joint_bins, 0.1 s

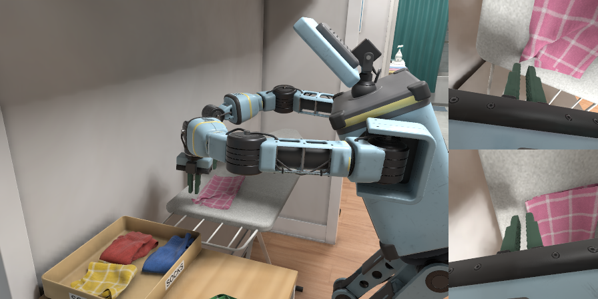R joints 121 15 -104 61 -80 80 -48, 633 -116 934, 3 1 -100, -100 -5 -4, 10. L joints 118 20 -97 70 92 -83 -35, 616 120 938, 6 0 -100, -99 -8 -6, 11. Torso joints 419. Base. Camera 179 1155 1466, 29 -90 -33, -95 -30 -1

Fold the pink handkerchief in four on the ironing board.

129 131 128 136 130 130 132 15 131 129 125 134 132 128 133 16 128 128 128 128
